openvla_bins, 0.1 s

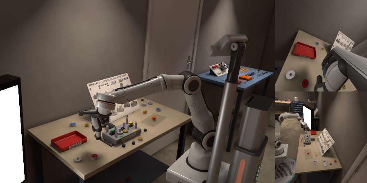R -221 228 1307, -7 91 40, -33 -40 86, 25, tips 23 34 155, 23 99 156, 9 62 105, -14 57 94, -30 56 84. Base. Camera 794, 6 -94 -34

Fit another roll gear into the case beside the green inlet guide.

115 139 122 129 126 126 47 128 128 128 128 128 128 128 128 128 128 128 128 128 128 128 128 128 128
